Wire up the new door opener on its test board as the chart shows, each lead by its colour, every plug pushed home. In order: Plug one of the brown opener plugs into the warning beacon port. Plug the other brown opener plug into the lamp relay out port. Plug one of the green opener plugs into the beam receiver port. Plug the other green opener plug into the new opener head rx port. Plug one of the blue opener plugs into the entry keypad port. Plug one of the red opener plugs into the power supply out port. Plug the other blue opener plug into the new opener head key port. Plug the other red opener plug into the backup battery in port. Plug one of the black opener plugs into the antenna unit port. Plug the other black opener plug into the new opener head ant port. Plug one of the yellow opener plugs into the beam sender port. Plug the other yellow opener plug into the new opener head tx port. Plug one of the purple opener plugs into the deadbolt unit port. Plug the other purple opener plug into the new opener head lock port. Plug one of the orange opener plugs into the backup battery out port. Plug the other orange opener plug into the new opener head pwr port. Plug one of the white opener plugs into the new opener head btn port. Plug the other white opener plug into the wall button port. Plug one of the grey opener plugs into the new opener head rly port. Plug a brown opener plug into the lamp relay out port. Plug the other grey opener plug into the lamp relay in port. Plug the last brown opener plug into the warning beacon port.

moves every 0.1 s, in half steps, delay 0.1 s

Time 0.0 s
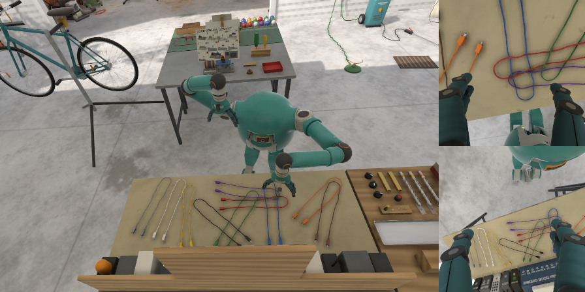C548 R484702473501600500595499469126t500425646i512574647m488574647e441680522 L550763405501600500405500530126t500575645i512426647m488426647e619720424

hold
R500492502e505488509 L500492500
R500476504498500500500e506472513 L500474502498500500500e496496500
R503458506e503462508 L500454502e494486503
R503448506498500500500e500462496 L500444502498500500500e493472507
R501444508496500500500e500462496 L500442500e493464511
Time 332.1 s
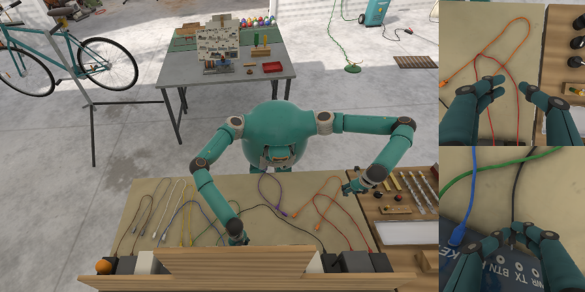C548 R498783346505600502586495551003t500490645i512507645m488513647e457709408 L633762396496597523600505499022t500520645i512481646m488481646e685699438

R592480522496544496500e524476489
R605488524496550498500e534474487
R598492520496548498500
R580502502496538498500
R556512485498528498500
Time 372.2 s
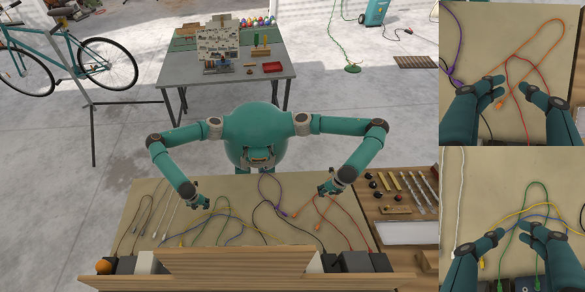C548 R446762388506597522600495497023t500480645i512519647m488519646e400695436 L601762397496597523600505499022t500520645i512481646m488481646e652699439

B500476500
B500481500
B500487500
B500492500
hold
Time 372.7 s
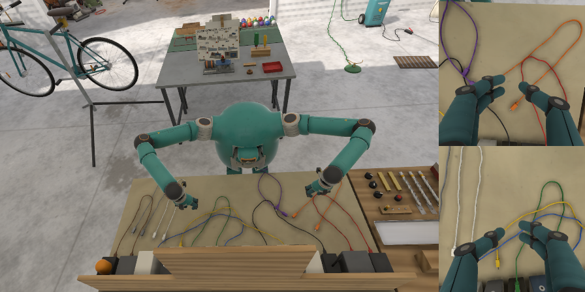C548 R435762388506597522600494497023t500480645i512519647m488519646e390695437 L590762397496597523600505499022t500520645i512481646m488481646e642699439

hold
R494508478494500500500
R481518452486500500500
R468530429480502500500
R462536411474502501500
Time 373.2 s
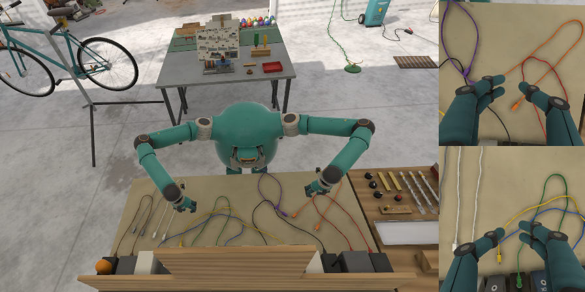C548 R433765381506599516600494497023t500480645i512519647m488519646e391697435 L591762397496597523600505499022t500520645i512481646m488481646e642699439

R460536403472502503500
R462532405472500503500e511514478
R468526423476500501500
R477516445482502500500
R487508470
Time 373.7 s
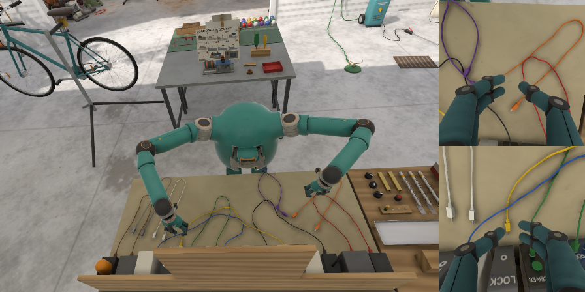C548 R423773357505600493600494497023t500480645i512519647m488519646e393702429 L590762397496597523600505499022t500520645i512481646m488481646e642699439

R498502492496500502500
hold
hold
R498500500
hold
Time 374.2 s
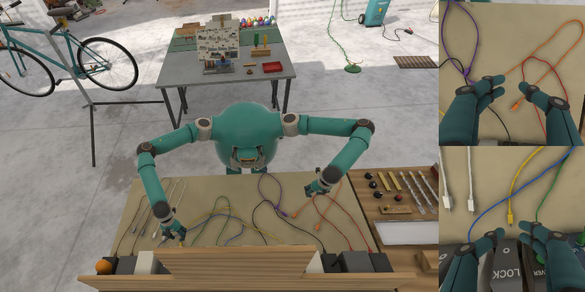C548 R422774354504599490600495497023t500480645i512519647m488519646e393702429 L590762397496597522600505499022t500520645i512481646m488481646e642699439

hold
hold
R500528500
R500558498500500498500
R500570496
